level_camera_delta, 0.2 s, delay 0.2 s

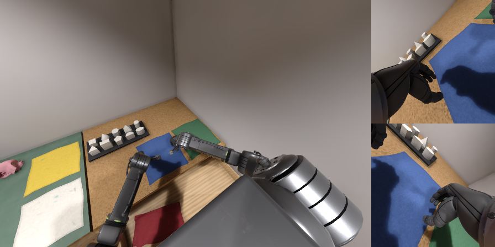R -65 658 420, 0 100 1, -55 -1 84, 35, tips 13 16 105, 18 63 105, 3 63 105, -11 64 102, -23 65 92. L -232 657 324, -2 100 0, 55 1 -84, 35, tips 12 -16 105, 17 -63 105, 3 -63 106, -10 -63 102, -23 -65 91. Base. Camera 1496, 0 73 69, 100 0 0

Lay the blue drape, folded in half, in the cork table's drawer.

R493499544500501499500t500500500r500500500l500499500 L498499533500500499501t500500500i500500500m500500500r500500500l500500500 B500500500
